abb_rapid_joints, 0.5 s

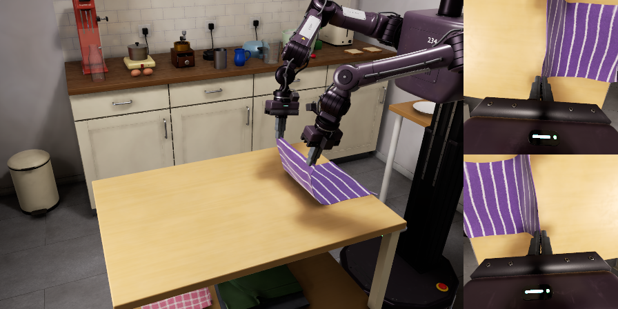R joints 108 21 -125 76 -50 21 60, 618 -97 994, 15 20 -97, 99 -1 15, 2. L joints 107 23 -123 77 -52 21 58, 617 108 994, 14 -21 -97, -99 0 -14, 2. Torso joints 788. Base. Camera 1258 1029 1597, -33 -82 -47, -93 38 0
T_ROB_R: MoveAbsJ [107.7,21.1,-124.9,76.3,-50.1,21.2,60.3], vmax, fine, tool0;
T_ROB_R: g_MoveTo 2.0;
T_ROB_L: MoveAbsJ [106.8,23.1,-123.3,76.5,-51.9,20.8,57.6], vmax, fine, tool0;
T_ROB_L: g_MoveTo 1.8;
Set_torso [788.4];
Set_base [0.0,0.0,0.0];

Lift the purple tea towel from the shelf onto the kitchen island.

T_ROB_R: MoveAbsJ [106.3,27.6,-126.8,92.8,-43.6,2.4,64.7], vmax, fine, tool0;
T_ROB_R: g_MoveTo 5.0;
T_ROB_L: MoveAbsJ [104.5,29.9,-123.8,93.2,-46.3,1.4,62.4], vmax, fine, tool0;
T_ROB_L: g_MoveTo 0.0;
Set_base [-0.1,0.1,0.0];
